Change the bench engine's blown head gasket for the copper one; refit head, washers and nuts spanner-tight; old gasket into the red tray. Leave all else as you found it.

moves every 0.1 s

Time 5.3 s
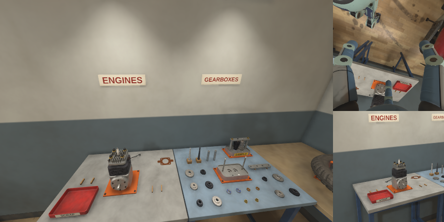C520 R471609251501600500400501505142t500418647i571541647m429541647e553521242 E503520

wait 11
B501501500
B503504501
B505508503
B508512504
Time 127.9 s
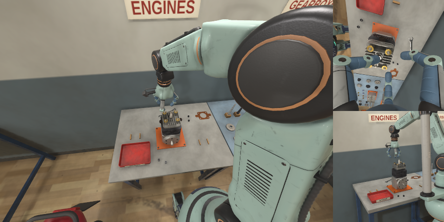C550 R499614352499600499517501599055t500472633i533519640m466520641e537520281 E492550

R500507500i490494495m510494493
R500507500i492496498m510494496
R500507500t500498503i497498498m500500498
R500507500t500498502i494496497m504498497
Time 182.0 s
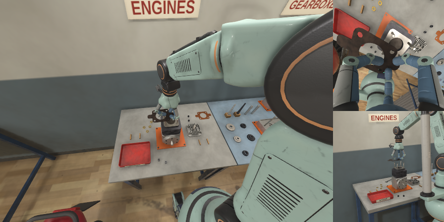C550 R502617338500600498599501513023t500480632i517509632m484509632e542516272 E492550

R453507474
R453512474
R456520476499501502500
R459527477
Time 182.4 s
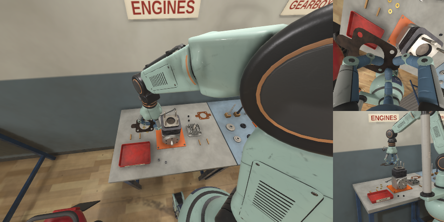C550 R482624327499600499599501512023t500480632i517509632m484509632e536517273 E492550

R462534479
R465538481
R467541482500500502500
R471542484
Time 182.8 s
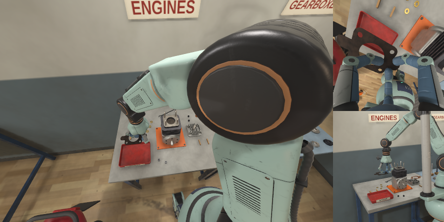C550 R469638320498600498599502512023t500480632i517509632m484509632e524522278 E492550

R476545486
R481546490
R488544494500500502500
R494542496
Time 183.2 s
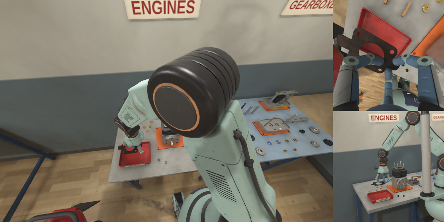C550 R460660315497600498599503511023t500480632i517509632m484509632e512531284 E492550

R499537498
R500532500
R500526500
R500520500
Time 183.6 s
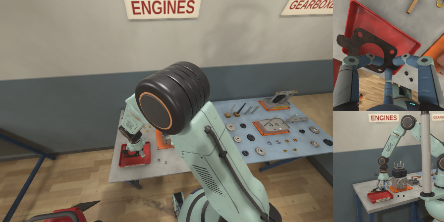C550 R460673315497600498599503511023t500480632i517509632m484509632e505538289 E492550

R500511500
hold
R500500500
hold
R500502500
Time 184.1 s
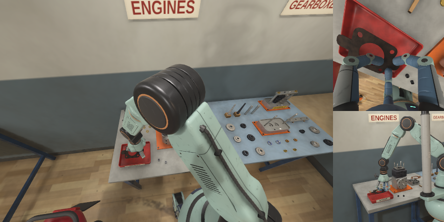C550 R460675315496600499599504511023t500480632i517509632m484509632e503540290 E492550

R500510500
R501520500
R501526500
R500526500501499500500
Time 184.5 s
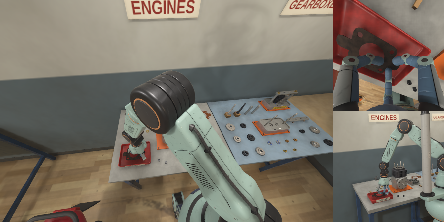C550 R460684315497600499599503512023t500480632i517509632m484509632e500545292 E492550

R500519500
R500513500
hold
R500502500
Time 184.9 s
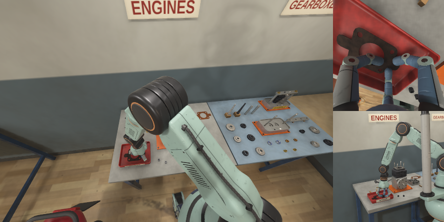C550 R460689315497600499599503512023t500480632i517509632m484509632e497549294 E492550

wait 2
Ri497499498m503499498
Rt500501500i499500500m501499500
Rt500499500i501501500m499501500
Rt500496500i503502500m497502500
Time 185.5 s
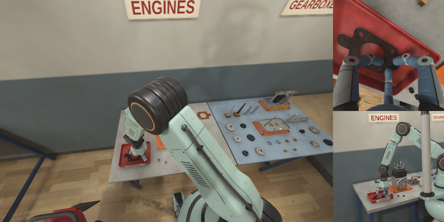C550 R460689315497600499599503512023t500480632i517510632m484510632e497549294 E492550

Rt500494500i505503500m495503500
Rt500493500i509505500m491505500
Rm493504500
Rt500497501i506503500m496502500
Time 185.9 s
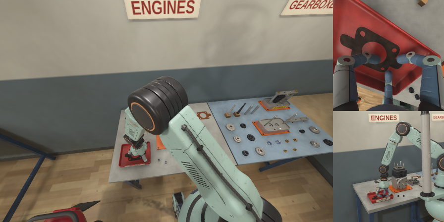C550 R460689315497600499599503512041t500472632i525515633m475514632e497549294 E492550

Ri502501500
Ri499500500
hold
Ri499499500
hold
R500499500
R500492500
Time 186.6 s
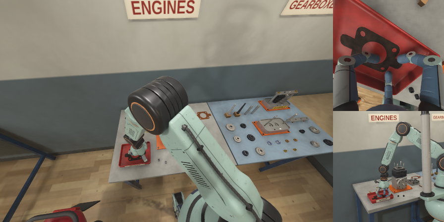C550 R460688315497600499599503512042t500471633i525514633m475514632e497549294 E492550

R500483500
R500474500
R500466501
R502458501
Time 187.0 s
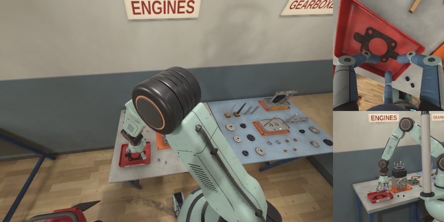C550 R460678315496600500599504512042t500471633i525514633m475514632e502542291 E492550

R504452502
R508449505
R512449509
R517449512
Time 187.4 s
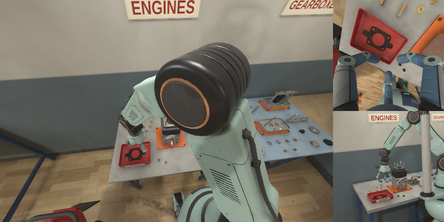C550 R465654318496600499599504512042t500471633i525514633m475514632e514529284 E492550

R521452513500500499500
R524453515
R525455516
R528457519
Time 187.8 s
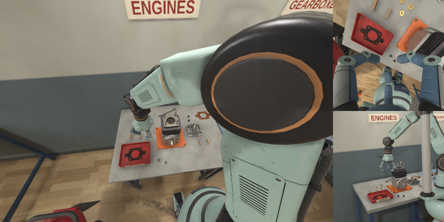C550 R475633324496600500599504513042t500471633i525514633m475514632e527521277 E492550

R532462521499500498500
R537468523
R540474526
R543481527
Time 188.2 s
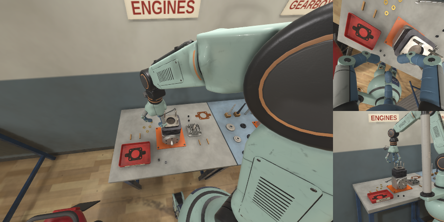C550 R491620335497600499599503513042t500471633i525514633m475514632e537517273 E492550

R545488528
R546494529
R546497530501500498500
R547499530
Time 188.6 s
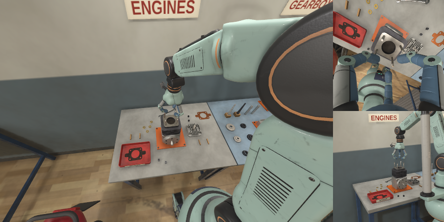C550 R511617347498600499599502513042t500471633i525514633m475514632e542517275 E492550

R547501530
R547501530
R547501530
R547502529
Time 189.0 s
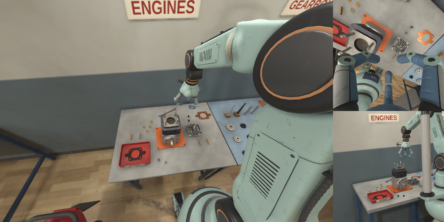C550 R531617360498600499599503513042t500471633i525514633m475514632e546519282 E492550

R546505529
R546509529
R545513529500500498500
R543517527
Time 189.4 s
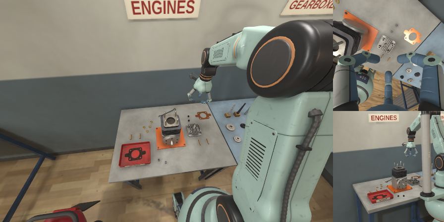C550 R551622373499600498599502513042t500471633i525514633m475514632e551524292 E492550

R543520527
R542524526
R540528525
R538531524
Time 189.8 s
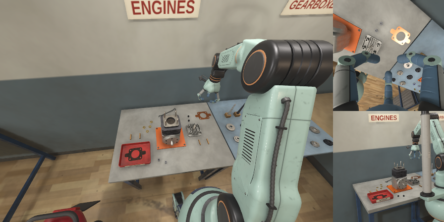C550 R569633384499600498599502513042t500471633i525514633m475514632e558534305 E492550

R537533523
R536535522
R533537521501500499500
R527542518
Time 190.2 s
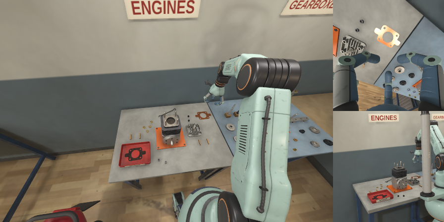C550 R584648394499600498599501513042t500471633i525514633m475514632e566547317 E492550

R520544513
R512544508
R506541504
R502537501
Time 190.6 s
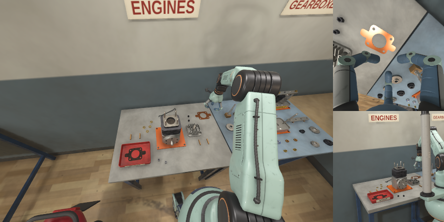C550 R588667397499600498599501513042t500471633i525514633m475514632e570560324 E492550

R500532500
R500527500
R500521500
R500512500
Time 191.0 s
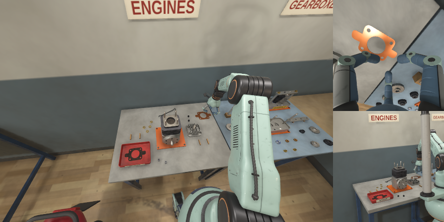C550 R589678397499600499599501513042t500471633i525514633m475514632e571567327 E492550

hold
hold
hold
R499509500
R499517500500500499500
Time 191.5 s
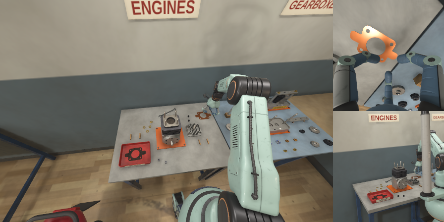C550 R588681397500600499599501513042t500471633i525514633m475514632e571568328 E492550

R499521501
R499519501
R499517500
R500512500500500500500
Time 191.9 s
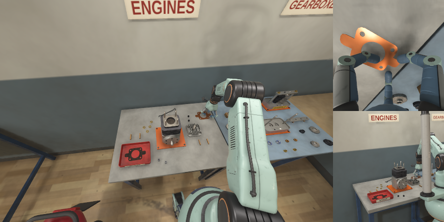C550 R588688397500600499599500513042t500471633i525514633m475514632e571573330 E492550

R500509500
R500506501
hold
hold
Rt500506500i495497500m505497500
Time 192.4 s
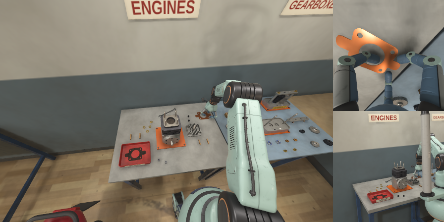C550 R588690397500600499599500513042t500471632i525514632m475514632e571575331 E492550

Rt500512500i490494500m510494500
Rt500511500i490494500m510494500
Rt500509500i491495500m509495500
Rt500499498i496498497m504498497
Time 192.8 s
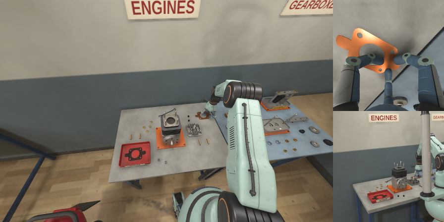C550 R588690398500600499599500512025t500481634i518510634m482510634e571575331 E492550

Rt500506493i486492489m514492489
Rt500513488i478488480m522487480
Rt500517488i475487479m525487479
hold
R500501499
Rt500516488
hold
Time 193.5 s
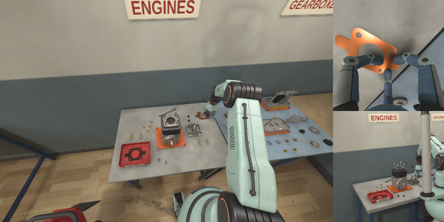C550 R588690397500600499599500513025t500480632i519509632m482509632e571575331 E492550

hold
R500495499
R500488499
R500478501
R500470501
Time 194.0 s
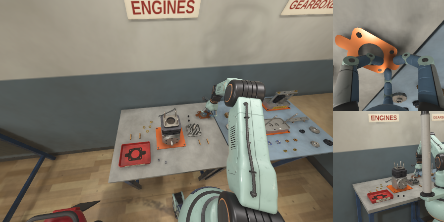C550 R588685397500600499599500513025t500480632i518509632m481509633e571572329 E492550

R499462499
R497455497
R492451495
R487450491
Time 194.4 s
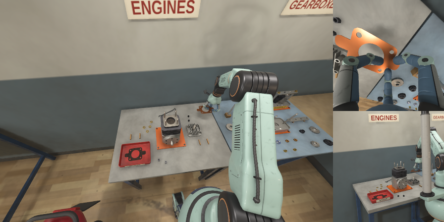C550 R586667396500600499599500513025t500480632i518509632m481509633e569559324 E492550

R481452487
R475456483
R472458481
R471459480
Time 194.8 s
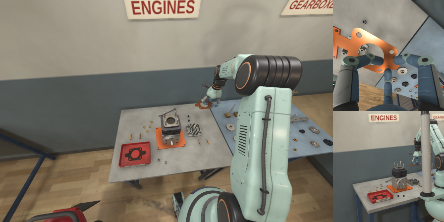C550 R577647389501600499599499513025t500480632i518509632m481509633e563543314 E492550

R470461479
R469462478
R467464477
R464467476
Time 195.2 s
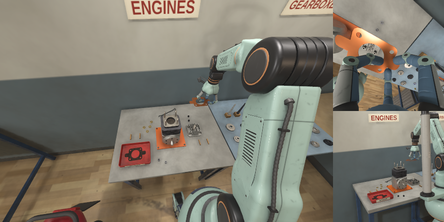C550 R563630379501600499599499513025t500480632i518509632m481509633e556531301 E492550

R462473474
R459477472
R458484471
R457489470
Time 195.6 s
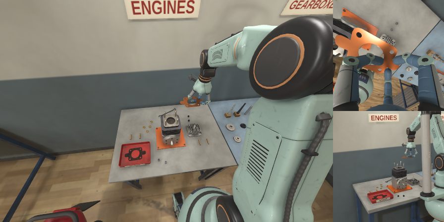C550 R546620367501600499599499513025t500480632i518509632m481509632e550522289 E492550

R458494471
R460498472
R464500475
R468500479
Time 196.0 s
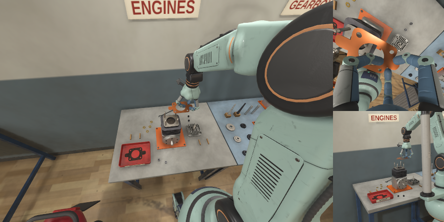C550 R529619355501600499599499513025t500480632i518509632m481509632e546518280 E492550

R472501481
R477502484
R484506489
R490509494
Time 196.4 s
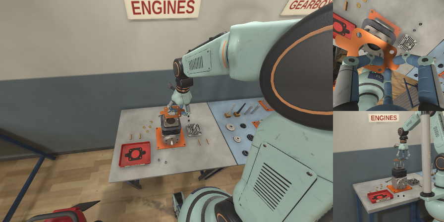C550 R519620348501600499599499512025t500480632i518509632m481509632e544517276 E492550

R495507497
R499503499500500501500i475488478m526488478
hold
hold
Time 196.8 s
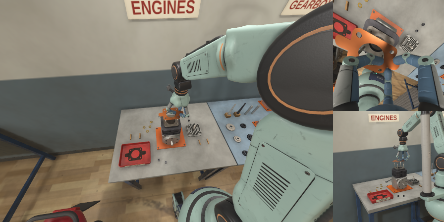C550 R518622347501600499599500513025t500480632i519509632m482509632e544517277 E492550

R501505501500500501500
R501509501
R500507500
hold
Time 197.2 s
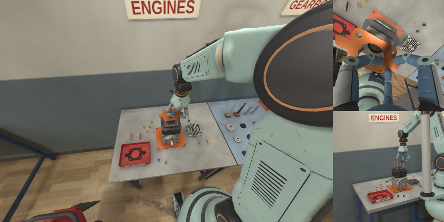C550 R518625347500600499599500512025t500480632i519509632m482509632e543518278 E492550

R500502500
R500504500
R500505500
R500505500
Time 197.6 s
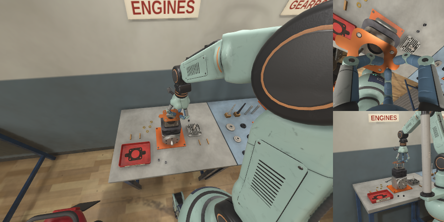C550 R518626347500600499599500513025t500480632i519509632m482509632e543518279 E492550

R500509500
R500514500
R500516500
R500516500
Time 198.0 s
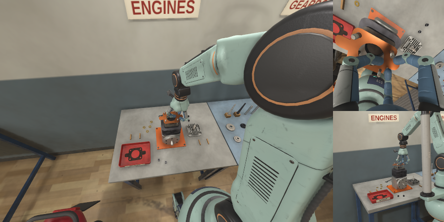C550 R518632347500600499599500513025t500480632i519509632m482509632e542519281 E492550

R500516500
R500515500
R500511500
R500507500
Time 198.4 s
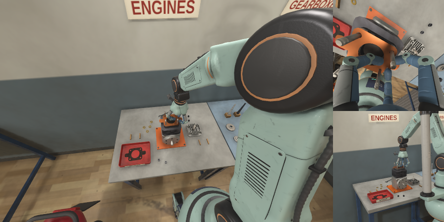C550 R518638347500600499599500512025t500480632i519509632m482509632e541521284 E492550

R500504500
hold
hold
hold
Rt500508495i485493491m515493491
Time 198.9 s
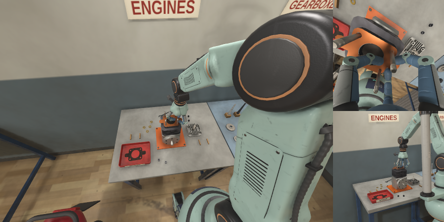C550 R518639347500600499599500512025t500480632i519509632m482509632e541521285 E492550

Rt500500499i499500500m501500500
Rt500498500i502501500m498501500
Rt500495500i504502500m496502500
Rt500494501i506504500m494504500
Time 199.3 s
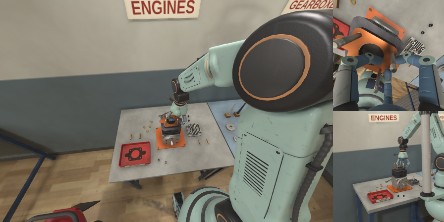C550 R518639347500600499599500512031t500476632i521510633m479510633e541521285 E492550

Ri504503500m496503500
hold
Ri500501500m500501500
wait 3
R500494500t500493503i510506507m490506507
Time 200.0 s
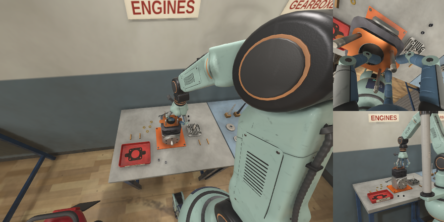C550 R518639347500600499599500512038t500473633i523513633m477513633e541521285 E492550

R500486500t500486511i516510512m484510512
R500478499500499500500t500468513i529517512m471517512
R500473500500497500500t500469509i524514507m476514507
R500471500500491500500t500479503i517510502m483510502
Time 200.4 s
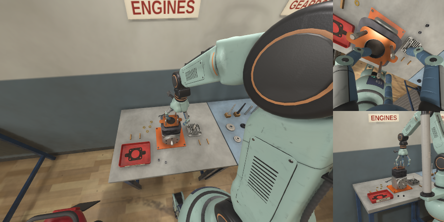C550 R518630347500600499599500515098t500444646i550529647m450529647e543519280 E492550

R501472500500485500500
R504473502500482500500t500496500
R509476503499482500500
R516484506499482499500t500499500
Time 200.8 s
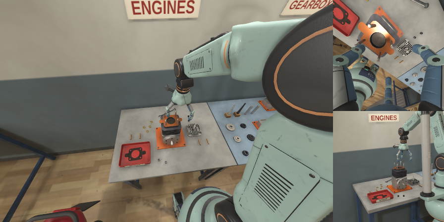C550 R520618348500600499592501538116t500434647i557533647m443533647e545516275 E492550

R523492508500482499500
R527498509500482500500
R527502509500482500500
R526508509500482499500
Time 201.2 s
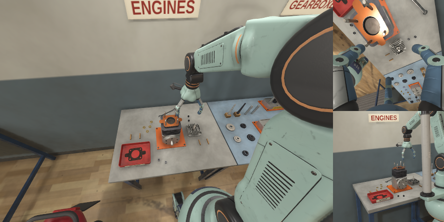C550 R530617351500600498578501562116t500434647i557533646m443533647e547517276 E492550

R524512508500482499500
R522516507500482499500
R519519506500482499500
R517521506500482500500
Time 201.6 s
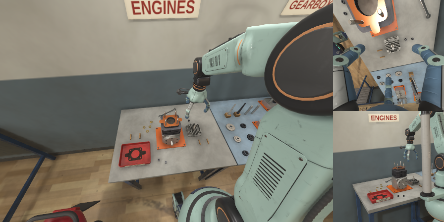C550 R540623355501600498559501581116t500434647i557533646m443533647e549518280 E492550

R516522505500482500500
R515524504500482500500
R513525504501482499500
R511525504501482499500
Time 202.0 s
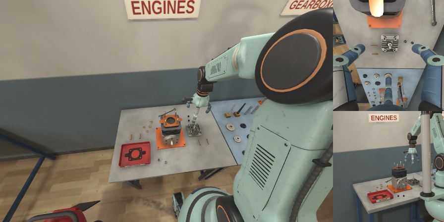C550 R546634357501600499535501594116t500434647i557533646m443533647e550521286 E492550

R511526504500482500500
R509526503500482500500
R507527502500482500500
R505527501500482499500
